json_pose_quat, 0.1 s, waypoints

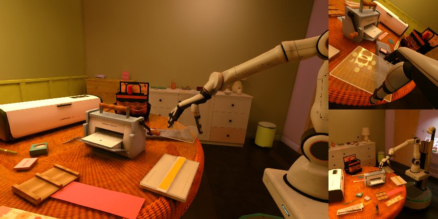R 572 -175 68, 3 11 -99, 98 -18 1, 136, tips 21 -16 175, 30 150 176, 6 147 178, -18 150 173, -39 141 149. Base. Camera 542 662 363, 17 -96 -24, -98 -19 5
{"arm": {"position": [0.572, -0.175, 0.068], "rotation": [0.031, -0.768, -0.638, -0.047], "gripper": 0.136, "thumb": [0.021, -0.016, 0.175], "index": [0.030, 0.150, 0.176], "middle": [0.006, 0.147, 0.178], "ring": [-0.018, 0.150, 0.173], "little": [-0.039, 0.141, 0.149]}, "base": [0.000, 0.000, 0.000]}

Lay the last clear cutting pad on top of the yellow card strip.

{"arm": {"position": [0.547, -0.148, 0.066], "rotation": [0.035, -0.775, -0.629, -0.044], "gripper": 0.129, "thumb": [0.021, 0.017, 0.181], "index": [0.030, 0.130, 0.182], "middle": [0.005, 0.137, 0.179], "ring": [-0.017, 0.146, 0.174], "little": [-0.039, 0.140, 0.149]}, "base": [0.000, -0.001, 0.000]}
